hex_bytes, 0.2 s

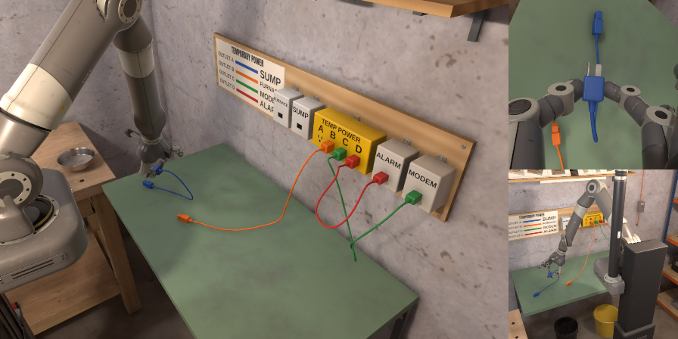R -342 732 1082, -15 91 39, 48 -28 83, 18, tips 0 -22 175, 30 99 175, 0 20 177, -30 98 175. Camera 887, 0 57 83, 100 1 0

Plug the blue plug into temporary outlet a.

6FF83E6F86DE6A78A5FAC8008008008008008008008008008007EE808
